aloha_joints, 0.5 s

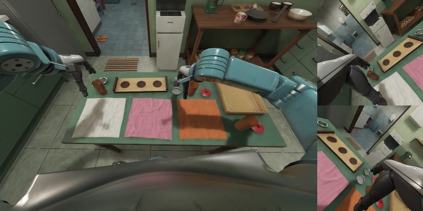R joints 66 43 -65 131 37 -98 73, 449 -149 968, 0 0 -100, 100 0 0, 96, tips 15 -12 123, 21 106 124, 4 106 125. L joints 65 56 -46 133 53 -97 60, 451 234 1040, 0 0 -100, -100 0 0, 96, tips 15 12 123, 21 -106 124, 4 -106 125. Torso joints 307. Base. Camera 135 -7 1347, 51 -5 -86, -10 -100 0
[1.139, 0.984, -0.807, 2.328, 0.934, -1.700, 1.055, 1.00, 0.015, 0.012, 0.123, 0.021, -0.106, 0.124, 0.004, -0.106, 0.125, 1.153, 0.745, -1.137, 2.287, 0.654, -1.706, 1.277, 1.00, 0.015, -0.012, 0.123, 0.021, 0.106, 0.124, 0.004, 0.106, 0.125, 0.307, 0.000, 0.000, 0.000]

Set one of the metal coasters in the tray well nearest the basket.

[1.143, 0.978, -0.809, 2.330, 0.932, -1.706, 1.058, 1.00, 0.015, 0.012, 0.123, 0.021, -0.106, 0.124, 0.004, -0.106, 0.125, 1.151, 0.751, -1.135, 2.290, 0.655, -1.703, 1.276, 1.00, 0.015, -0.012, 0.123, 0.021, 0.106, 0.124, 0.004, 0.106, 0.125, 0.307, 0.031, 0.116, -0.087]
